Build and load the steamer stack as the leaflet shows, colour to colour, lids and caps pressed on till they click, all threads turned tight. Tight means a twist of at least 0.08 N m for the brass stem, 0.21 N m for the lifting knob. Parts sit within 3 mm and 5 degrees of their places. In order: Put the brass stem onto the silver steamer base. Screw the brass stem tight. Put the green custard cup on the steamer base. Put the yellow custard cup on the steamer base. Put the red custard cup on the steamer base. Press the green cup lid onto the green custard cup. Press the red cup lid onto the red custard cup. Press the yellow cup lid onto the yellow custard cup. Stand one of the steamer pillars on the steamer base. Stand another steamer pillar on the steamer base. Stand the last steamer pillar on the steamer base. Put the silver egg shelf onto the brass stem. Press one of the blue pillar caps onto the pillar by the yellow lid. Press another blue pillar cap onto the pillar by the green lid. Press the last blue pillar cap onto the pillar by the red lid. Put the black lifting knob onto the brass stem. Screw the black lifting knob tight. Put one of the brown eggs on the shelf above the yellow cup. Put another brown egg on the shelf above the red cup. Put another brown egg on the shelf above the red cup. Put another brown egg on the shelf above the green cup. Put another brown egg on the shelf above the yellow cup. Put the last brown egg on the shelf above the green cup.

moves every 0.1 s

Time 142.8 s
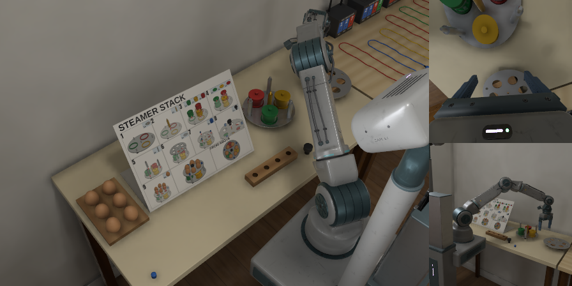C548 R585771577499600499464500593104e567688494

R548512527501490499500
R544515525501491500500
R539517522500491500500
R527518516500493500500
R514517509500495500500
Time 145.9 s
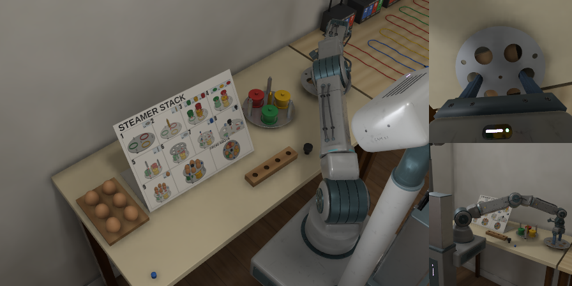C548 R607788590500600500447500585084e585710507

R486467491500487500500e487475491
R479465487500484500500
R469468482500482500500
R463472478500482500500
R459479474499482500500
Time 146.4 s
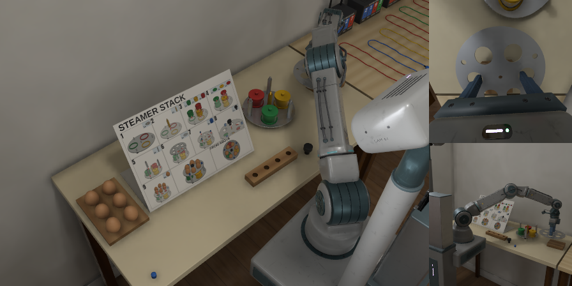C548 R596773582500600500426500568084e575694499

R456481473500482500500
R454484472500482500500
R454486471500482500500
R454489471499483500500
R453490472499483500500
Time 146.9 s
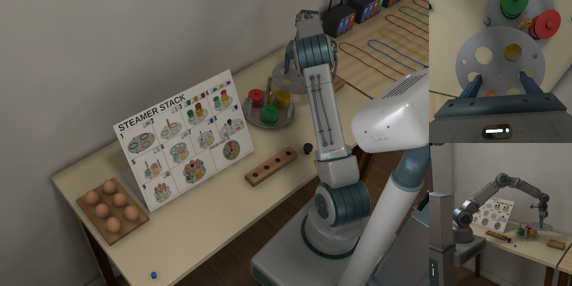C548 R573767568500600500409500541084e564677486

R453491472500482500500
R455494473500482500500
R460498475500483500500
R467503480499485500500
R479507487500489500500
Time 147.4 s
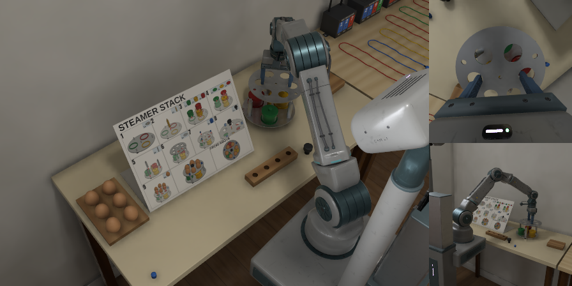C548 R552765555500600500401500512084e557670476

R489509493500492500500
R497505498
R499501499
hold
hold
R500499500
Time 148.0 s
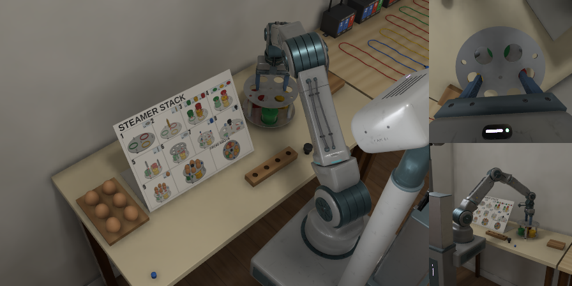C548 R549768554500600500400500505084e556670475

R500500500
R500502500
R500503500
R500504500
R500504500
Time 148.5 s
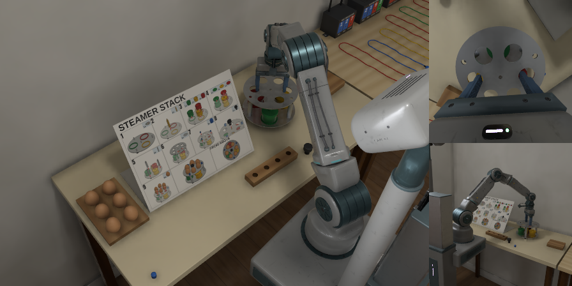C548 R549770554500600500400500506084e556670476

R500504500
R500504499
R500504499
R500504500
R500504500
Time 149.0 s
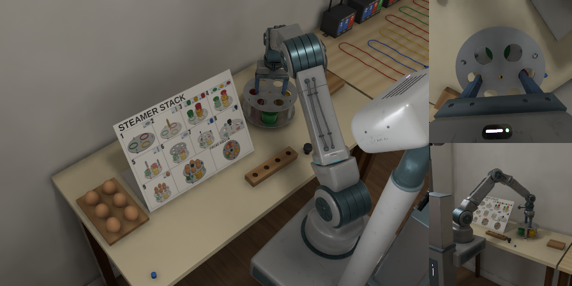C548 R549773554500600500400500506084e555671477

R500504500
R500502500
R500501500500500500500
hold
hold
R500498500500500500500
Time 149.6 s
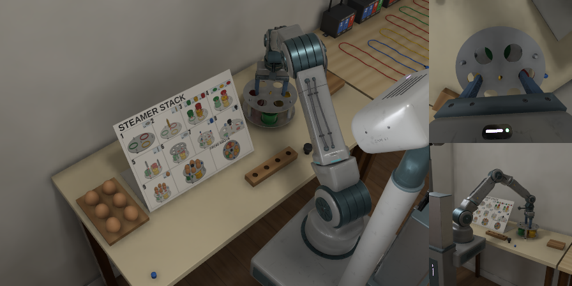C548 R549774554499600500400499505084e556672477

hold
hold
hold
R500500500500500500517
hold
hold
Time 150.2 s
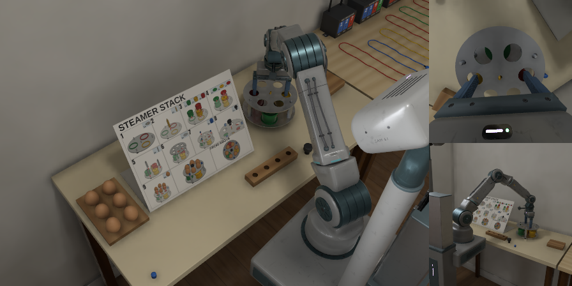C548 R549774554499600501400499505101e556672477

hold
R500499500
R500495499
R498490501500497499500
R492485503501491499500
R481483508502483500500
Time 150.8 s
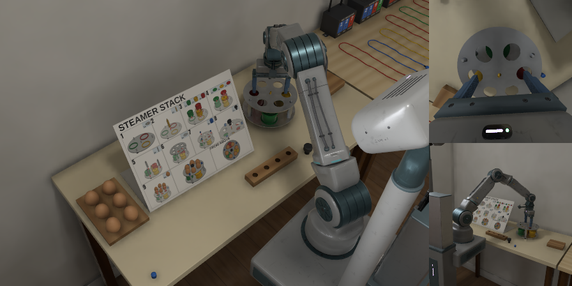C548 R548771554500600501400500500101e556671476

R466484514503476501500
R456489518504472501460
R452496520504471501460
R455501518504470501460
R459507517504469502471
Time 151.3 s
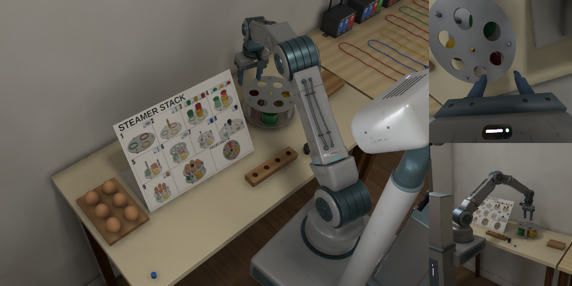C548 R528766562497600506411500455061e552676480

R464514514504469502500
R470523512503470503500
R476529509503471503500
R484533506502473503500
R490532504502476503500
